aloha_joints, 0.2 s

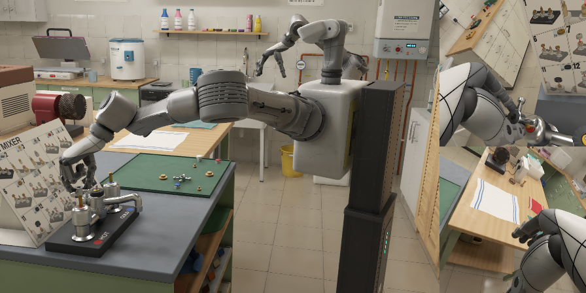R joints 27 97 16 111 -84 93 -150, 445 -400 1238, 0 0 -100, 100 0 0, 104, tips 9 -10 133, 25 112 135, 7 113 135, -11 113 131. L joints 103 111 -119 117 59 -68 95, 500 656 1036, 0 0 -100, -49 -87 0, 9, tips 16 -33 134, 17 -68 135, 7 -49 68, -12 -46 60. Torso joints 698. Base. Camera -352 1361 1464, 49 -82 -28, -86 -52 2
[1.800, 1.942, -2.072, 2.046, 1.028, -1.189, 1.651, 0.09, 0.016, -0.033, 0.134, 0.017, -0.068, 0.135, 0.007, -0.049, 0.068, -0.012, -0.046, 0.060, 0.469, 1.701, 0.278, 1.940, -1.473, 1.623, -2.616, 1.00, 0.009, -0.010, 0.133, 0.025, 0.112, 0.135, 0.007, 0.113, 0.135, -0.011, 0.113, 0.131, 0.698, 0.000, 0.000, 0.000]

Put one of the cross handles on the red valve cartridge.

[1.793, 1.941, -2.076, 2.048, 1.021, -1.181, 1.658, 0.00, 0.016, -0.043, 0.132, 0.018, -0.057, 0.132, 0.007, -0.048, 0.068, -0.012, -0.046, 0.060, 0.469, 1.700, 0.278, 1.940, -1.474, 1.623, -2.616, 1.00, 0.009, -0.010, 0.133, 0.025, 0.112, 0.135, 0.007, 0.113, 0.135, -0.011, 0.113, 0.131, 0.698, 0.000, 0.000, 0.000]
